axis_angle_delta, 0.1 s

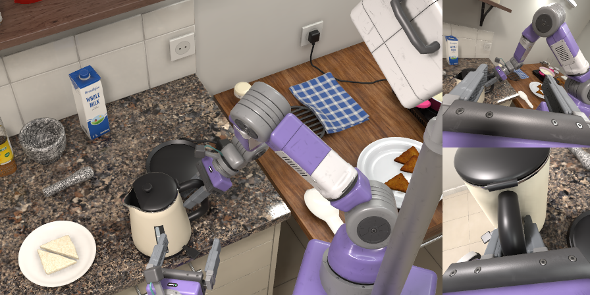R 479 -241 136, 59 48 -65, 63 -78 0, 28. L 349 66 441, 10 -99 -7, -98 -11 15, 94. Camera 76 704 1544, 20 -61 -76, -95 -31 0

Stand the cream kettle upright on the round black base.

right position: 0.2 -0.9 3.8; rotation: 0.46 -0.64 -0.62 3.2; gripper: 0.0
left position: -0.2 0.1 0.1; rotation: -0.25 -0.97 -0.03 0.1
